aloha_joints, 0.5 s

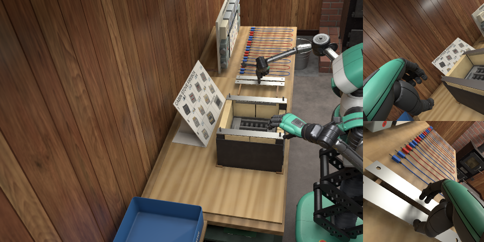R joints 119 65 -124 90 61 -93 115, 516 -500 55, 1 -8 -100, 1 -100 8, 44, tips 14 18 124, 24 77 125, 7 77 125, -10 40 66, -21 39 60. L joints 102 111 -50 114 137 -63 -21, 359 363 407, 47 -33 -82, -67 46 -58, 42, tips 15 -18 125, 22 -75 126, 4 -75 125, -13 -76 122, -28 -77 109. Torso joints 237. Base. Camera 347 1456 1360, 27 -73 -63, -96 -26 -11
[1.785, 1.943, -0.877, 1.998, 2.389, -1.092, -0.362, 0.44, 0.015, -0.018, 0.125, 0.022, -0.075, 0.126, 0.004, -0.075, 0.125, -0.013, -0.076, 0.122, -0.028, -0.077, 0.109, 2.079, 1.127, -2.156, 1.578, 1.062, -1.619, 2.015, 0.46, 0.014, 0.018, 0.124, 0.024, 0.077, 0.125, 0.007, 0.077, 0.125, -0.010, 0.040, 0.066, -0.021, 0.039, 0.060, 0.237, 0.000, 0.000, 0.000]

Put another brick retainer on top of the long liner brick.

[1.786, 1.944, -0.877, 1.997, 2.391, -1.094, -0.363, 0.44, 0.015, -0.018, 0.125, 0.021, -0.075, 0.126, 0.004, -0.075, 0.125, -0.013, -0.075, 0.122, -0.028, -0.077, 0.109, 2.080, 1.115, -2.145, 1.604, 1.066, -1.653, 2.037, 0.49, 0.015, 0.016, 0.125, 0.024, 0.077, 0.125, 0.007, 0.077, 0.125, -0.010, 0.040, 0.066, -0.021, 0.039, 0.059, 0.237, 0.000, 0.000, 0.000]
